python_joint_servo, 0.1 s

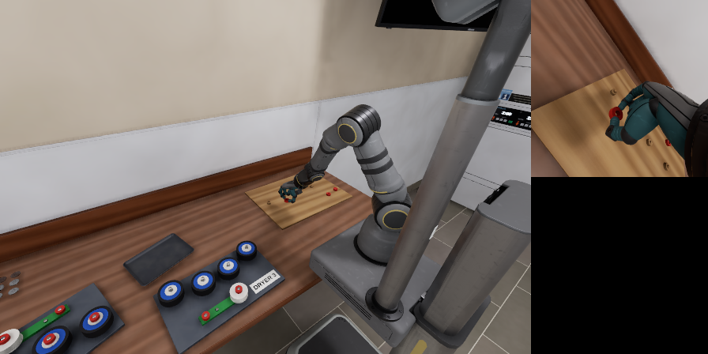R joints -40 27 -41 130 -64 -22 65, 466 36 897, 0 0 -100, 98 19 0, 9, tips 15 24 90, 15 52 91, 6 38 53. Torso joints 585. Base. Camera -183 633 1540, 69 -51 -51, -58 -81 3
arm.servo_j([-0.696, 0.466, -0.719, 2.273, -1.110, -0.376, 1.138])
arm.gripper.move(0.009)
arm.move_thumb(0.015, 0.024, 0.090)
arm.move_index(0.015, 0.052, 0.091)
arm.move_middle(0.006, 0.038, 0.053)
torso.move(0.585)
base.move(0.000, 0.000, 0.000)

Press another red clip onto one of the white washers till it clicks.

arm.servo_j([-0.867, 0.363, -0.688, 2.345, -0.996, -0.277, 1.048])
arm.gripper.move(0.000)
arm.move_thumb(0.015, 0.028, 0.088)
arm.move_index(0.016, 0.046, 0.089)
